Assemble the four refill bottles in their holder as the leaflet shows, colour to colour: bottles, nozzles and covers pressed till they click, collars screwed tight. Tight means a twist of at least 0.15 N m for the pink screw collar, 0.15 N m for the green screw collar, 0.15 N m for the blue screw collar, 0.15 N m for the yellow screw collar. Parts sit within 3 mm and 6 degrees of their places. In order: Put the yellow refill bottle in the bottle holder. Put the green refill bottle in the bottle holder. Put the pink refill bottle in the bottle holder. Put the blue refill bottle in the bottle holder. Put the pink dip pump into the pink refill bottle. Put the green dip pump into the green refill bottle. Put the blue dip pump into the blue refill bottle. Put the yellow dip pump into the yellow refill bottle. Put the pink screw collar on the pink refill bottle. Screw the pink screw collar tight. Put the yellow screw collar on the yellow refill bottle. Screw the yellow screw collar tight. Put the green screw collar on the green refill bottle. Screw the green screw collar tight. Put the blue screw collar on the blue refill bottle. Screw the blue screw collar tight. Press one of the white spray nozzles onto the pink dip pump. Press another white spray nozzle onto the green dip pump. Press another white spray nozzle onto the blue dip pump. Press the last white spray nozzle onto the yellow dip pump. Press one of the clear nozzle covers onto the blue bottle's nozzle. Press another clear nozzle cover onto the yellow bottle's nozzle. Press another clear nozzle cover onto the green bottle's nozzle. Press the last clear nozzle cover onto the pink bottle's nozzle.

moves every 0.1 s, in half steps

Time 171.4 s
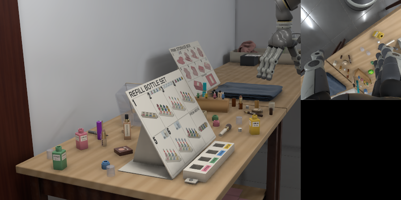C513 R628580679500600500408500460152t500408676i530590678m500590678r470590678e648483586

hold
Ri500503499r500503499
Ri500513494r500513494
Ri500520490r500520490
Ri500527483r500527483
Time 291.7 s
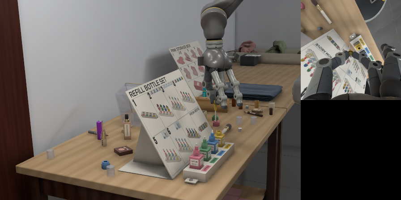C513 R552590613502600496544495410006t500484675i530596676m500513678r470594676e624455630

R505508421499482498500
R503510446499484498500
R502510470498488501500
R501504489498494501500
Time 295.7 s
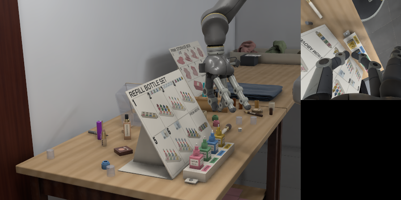C513 R551593608503600494542493409012t500481676i530621660m500516678r470624658e619457628

R479494587501542502500m500520501
R482498598500540500500t500489500i500505496r500501498
R489502600500538500500r500504496
R497506601503536500500i500502498r500503497
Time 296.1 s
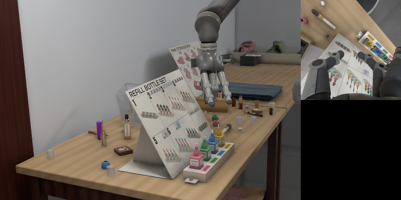C513 R548593630501600494512494401041t500467676i530625657m500531678r470621660e620457633

R507510600503534500500r500503497
R517512597502532499500
R525512596502530499500r500503497
R532512596503528500500r500503497
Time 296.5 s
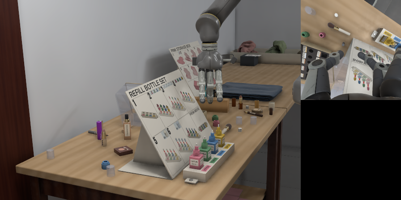C513 R552596652500600494487494401042t500466676i530625656m500532678r470619662e620457639

R539516592503528500500r500503497
R547518586501528502500r500503497
R550522583500526500500r500503497
R553526581502524499500
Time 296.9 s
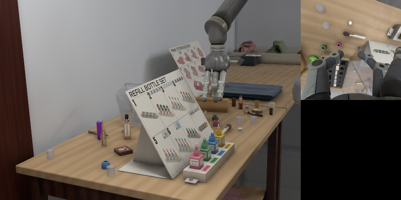C513 R562600672498600495467494406042t500466676i530625656m500532678r470616664e622458644

R548534572502524499500
R532542554503522500500
R511550535503516500500r500506495
R487560519
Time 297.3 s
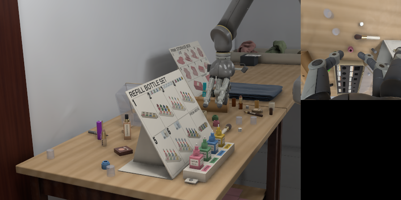C513 R567611682498600496454495411042t500466676i530625656m500532678r470617664e618461651

R472564510e439538527
R474556506r500505496
R481538502r500505496
R491518502r500505496
